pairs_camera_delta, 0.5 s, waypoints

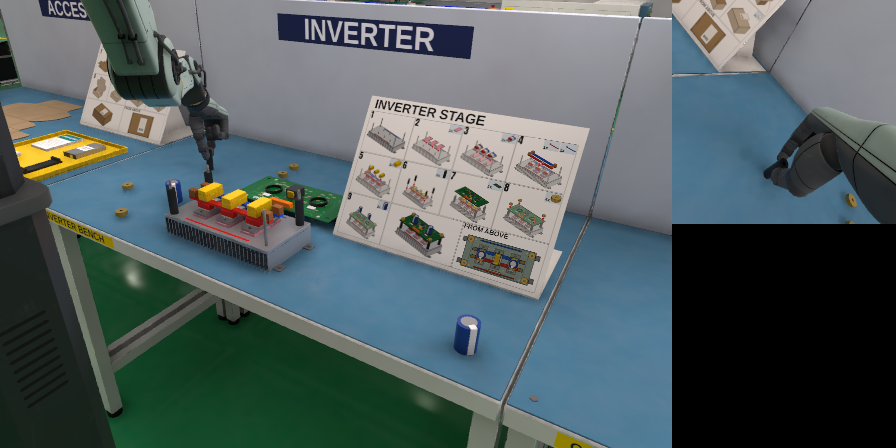R -345 -198 1374, 0 89 46, 23 -45 86, 3, tips 20 39 148, 22 69 150, 8 52 81, -13 49 72. Base. Camera 517, 0 -89 -46

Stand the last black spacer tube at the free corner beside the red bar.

position x=+11 y=-12 z=-20 rotation rx=+0.0 ry=+0.4 rz=+0.2 grip=-3 thumb thumb_x=+1 thumb_y=+11 thumb_z=-3 index index_x=+2 index_y=-11 index_z=-3 middle middle_x=+0 middle_y=+1 middle_z=-4 ring ring_x=+0 ring_y=+1 ring_z=-4 | base forward=+0 left=+0 turn_left=+0.0
